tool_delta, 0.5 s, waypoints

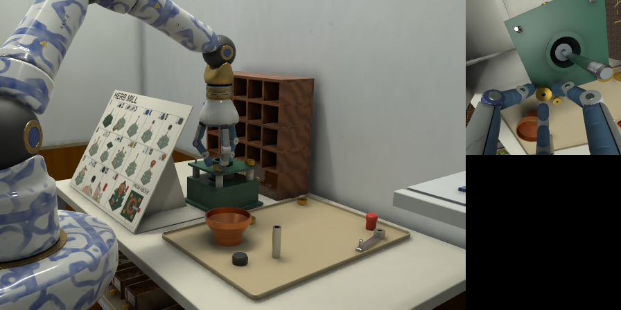R -28 269 1055, 1 100 3, 98 0 -19, 29, tips 0 -23 147, 20 11 147, -20 11 146. Base. Camera 1219, 0 23 97, 100 -1 0

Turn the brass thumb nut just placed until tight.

R500500506501497416499t500500500i500500500m500500500 B500500500
